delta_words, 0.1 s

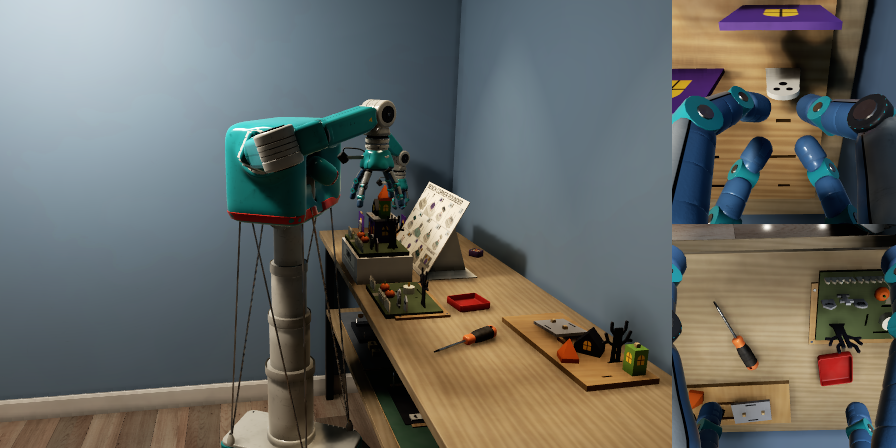R 104 294 1513, 0 100 1, 60 -1 80, 126, tips 0 -73 123, 72 0 123, 0 72 123, -72 0 123. L 275 541 2608, 0 100 1, -81 -1 58, 26, tips 0 19 123, 20 0 123, 0 -20 123, -19 0 124. Base. Camera 658, 0 23 97, 100 0 0

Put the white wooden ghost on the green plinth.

R right 0t500500500 L down 5 tipaway 0 open 1t500500500i500500500m500501500r501500500 B500500500
